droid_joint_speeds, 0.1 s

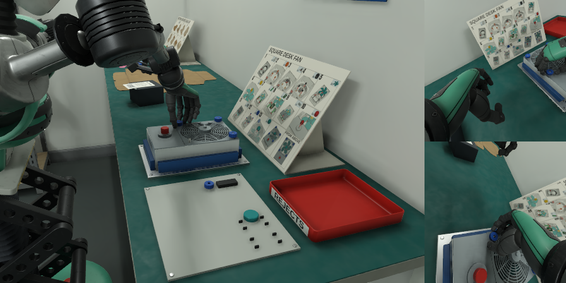R joints 132 31 -118 114 87 -37 35, 479 35 83, -1 0 -100, 62 79 -1, 26, tips 15 26 125, 21 67 125, 4 68 125, -12 68 121, -28 70 109. L joints 110 89 -81 129 91 -63 42, 466 244 170, -3 -30 -95, -100 10 0, 31, tips 16 -15 107, 16 -78 107, 6 -43 74, -10 -40 66, -22 -39 59. Torso joints 165. Base. Camera 288 -856 433, 29 86 -42, 95 -31 2

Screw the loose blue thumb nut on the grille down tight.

[0.03, 0.02, 0.04, -0.01, 0.08, -0.04, -0.06, 0.72, 0.000, 0.000, 0.000, 0.000, 0.000, 0.000, 0.000, 0.000, 0.000, 0.000, 0.000, 0.000, 0.000, 0.000, 0.000, 0.00, -0.01, 0.00, 0.00, -0.01, 0.00, 0.01, 0.68, 0.000, 0.000, 0.000, 0.000, 0.000, 0.000, 0.000, 0.000, 0.000, 0.000, 0.000, 0.000, 0.000, 0.000, 0.000, 0.000, 0.000, 0.000, 0.00]
